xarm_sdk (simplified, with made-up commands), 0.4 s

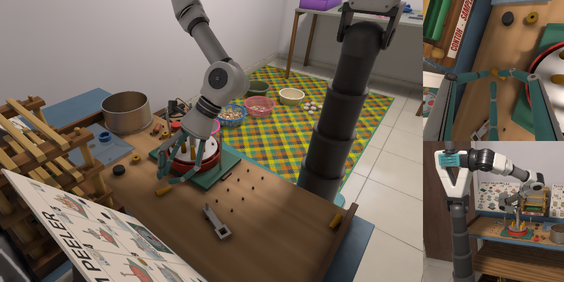R 567 -253 73, 53 -25 -81, -81 16 -57, 22, tips 0 -17 200, 15 9 199, -15 9 200. Base. Camera 866 172 567, -60 -53 -60, -65 76 -2
arm.set_servo_cartesian([567.3, -252.8, 72.5, -144.9, -6.9, -105.7])
arm.set_gripper_position(107)
arm.move_thumb(0.0, -17.1, 199.6)
arm.move_index(15.3, 8.7, 199.2)
arm.move_middle(-15.3, 8.6, 199.7)
base.move(0.0, 0.0, 0.0)

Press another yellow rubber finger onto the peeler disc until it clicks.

arm.set_servo_cartesian([575.7, -256.8, 43.1, -145.0, -6.8, -105.2])
arm.set_gripper_position(106)
arm.move_index(15.4, 8.7, 199.2)
arm.move_middle(-15.4, 8.5, 199.6)
base.move(-0.1, 0.2, 0.0)
